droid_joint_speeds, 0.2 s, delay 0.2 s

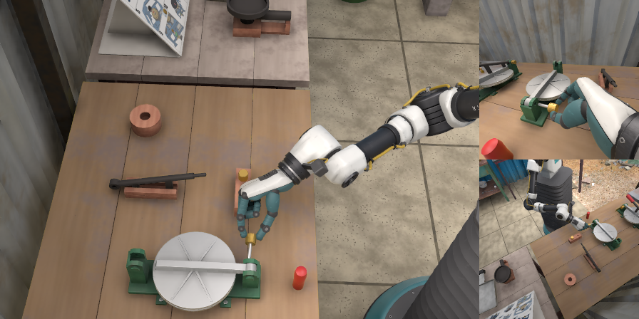R joints -3 38 111 32 -37 56, 524 -336 69, 48 54 -70, 85 -48 21, 8, tips 17 30 125, 15 62 126, 7 45 63, -10 43 56, -22 42 51. Torso joints 329. Base. Camera 827 157 1148, -28 -50 -82, -89 46 1

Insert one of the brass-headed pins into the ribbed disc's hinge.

[0.05, 0.00, -0.02, 0.20, 0.00, -0.18, 1.00, 0.000, 0.000, 0.000, 0.000, 0.000, 0.000, 0.000, 0.000, 0.000, 0.000, 0.000, 0.000, 0.000, 0.000, 0.000, 0.000, 0.000, 0.000, 0.00]
